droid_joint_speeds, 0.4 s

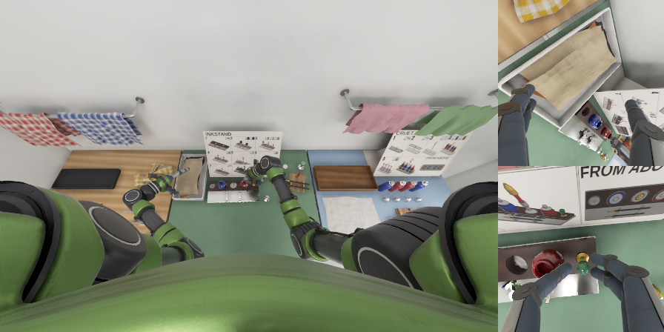R joints -18 2 84 39 -76 102, 454 -26 61, 0 0 -100, 1 -100 0, 26, tips 0 -22 146, 12 22 147, -12 21 147. L joints 51 -7 93 74 -87 83, 435 369 127, 47 -32 -83, 64 -53 56, 126, tips 0 75 145, 12 -74 147, -12 -74 147. Torso joints 773. Base. Head 0 63. Camera 96 1 959, 46 0 -89, 0 -100 0

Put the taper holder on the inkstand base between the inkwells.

[-0.01, -0.01, 0.06, -0.01, -0.03, 0.06, 0.75, 0.000, 0.000, 0.000, 0.000, 0.000, 0.000, 0.000, 0.000, 0.000, 0.00, 0.00, 0.00, 0.00, 0.00, 0.00, 0.00, 0.000, 0.000, 0.000, 0.000, 0.000, 0.000, 0.000, 0.000, 0.000, 0.000, 0.000, 0.000, 0.000, 0.00, 0.00]
